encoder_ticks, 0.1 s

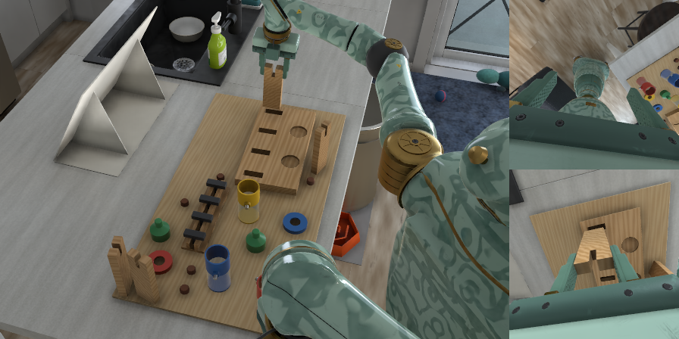R joints 94 120 -81 68 -137 114 -143, 63 -796 1101, -3 -13 -99, -80 60 -5, 50. L joints 135 15 -101 81 -92 119 -156, 435 49 1298, 0 0 -100, 0 -100 0, 110. Torso joints 381. Base. Camera 599 312 1983, -28 -64 -71, -92 40 0
3118,3417,1131,2825,493,3350,415,50,3588,2220,894,2972,1002,3397,276,110,381,0,0,2048

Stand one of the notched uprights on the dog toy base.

3112,3418,1104,2815,525,3314,421,36,3585,2221,894,2974,1002,3395,278,110,383,0,0,2048
